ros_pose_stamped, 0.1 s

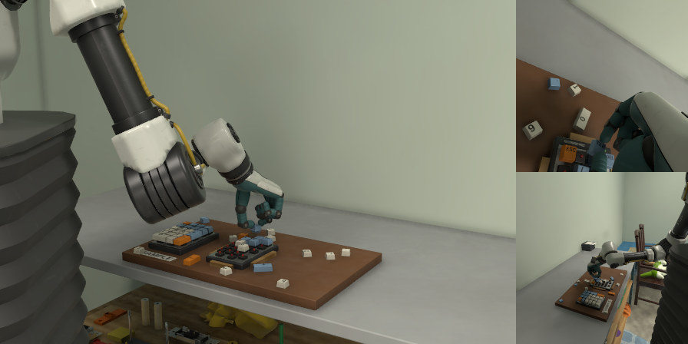R 369 -426 63, 0 0 -100, 67 -75 0, 5, tips 18 31 106, 18 58 108, 7 44 72, -10 40 64, -21 39 58. Base. Camera -940 -506 485, 97 6 -22, 6 -100 -1
pose: {position: {x: 0.3687, y: -0.4264, z: 0.0629}, orientation: {x: 0.934, y: 0.356, z: -0.001, w: 0.002}}
gripper: {position: 0.0046}
thumb: {thumb_x: 0.0176, thumb_y: 0.0313, thumb_z: 0.1060}
index: {index_x: 0.0183, index_y: 0.0582, index_z: 0.1080}
middle: {middle_x: 0.0065, middle_y: 0.0435, middle_z: 0.0721}
ring: {ring_x: -0.0096, ring_y: 0.0403, ring_z: 0.0642}
little: {little_x: -0.0208, little_y: 0.0392, little_z: 0.0578}
base: {forward: 0.0000, left: 0.0000, turn_left: 0.000}

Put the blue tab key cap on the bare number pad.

pose: {position: {x: 0.3679, y: -0.4183, z: 0.0590}, orientation: {x: 0.880, y: 0.475, z: 0.000, w: 0.001}}
gripper: {position: 0.0037}
thumb: {thumb_x: 0.0175, thumb_y: 0.0317, thumb_z: 0.1057}
index: {index_x: 0.0182, index_y: 0.0574, index_z: 0.1075}
middle: {middle_x: 0.0065, middle_y: 0.0434, middle_z: 0.0728}
ring: {ring_x: -0.0096, ring_y: 0.0404, ring_z: 0.0641}
little: {little_x: -0.0205, little_y: 0.0392, little_z: 0.0575}
base: {forward: 0.0001, left: 0.0001, turn_left: 0.000}
